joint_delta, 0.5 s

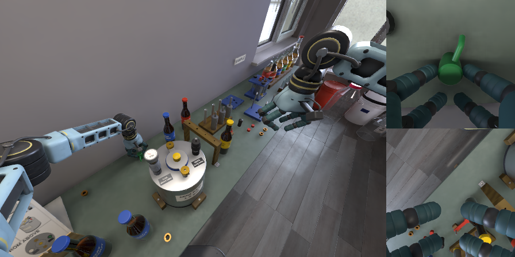R joints 117 61 -98 107 -72 101 139, 436 -260 1071, 0 0 -100, 2 100 0, 16, tips 18 -16 109, 19 17 109, -19 16 109, -19 -16 109. L joints 76 40 -101 66 -96 66 159, 567 296 761, 5 4 -100, -65 76 0, 25, tips 19 20 131, 19 -21 131, -19 -12 131, -19 11 131. Torso joints 668. Base. Head 0 45. Camera 135 0 1371, 70 0 -71, 0 -100 0

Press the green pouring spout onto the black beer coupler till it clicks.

R500500500500500500500501t500500500i500500500m500500500r500500499 L500500500500500500500483t500493498i500508498m500511496r500489496 B500500500
